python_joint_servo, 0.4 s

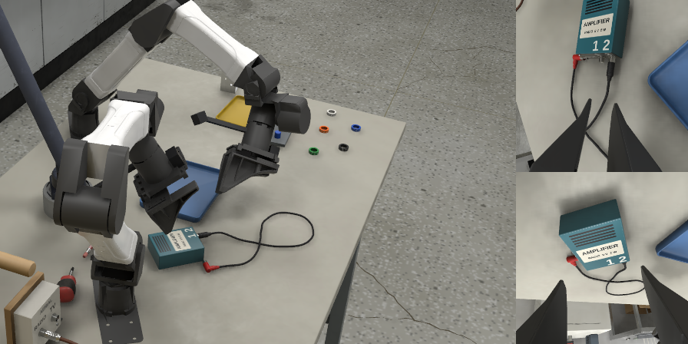R joints 68 -38 137 67 117 60, 156 -180 96, 51 4 -86, -7 100 0, 75. L joints 41 38 77 53 45 43, 291 -91 90, -36 -63 -69, -8 76 -65, 22. Camera -81 -1447 1052, 26 80 -55, 96 -25 10
right.servo_j([1.187, -0.671, 2.383, 1.174, 2.047, 1.054])
right.gripper.move(0.075)
left.servo_j([0.719, 0.655, 1.350, 0.932, 0.780, 0.745])
left.gripper.move(0.022)

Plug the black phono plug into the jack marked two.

finish()
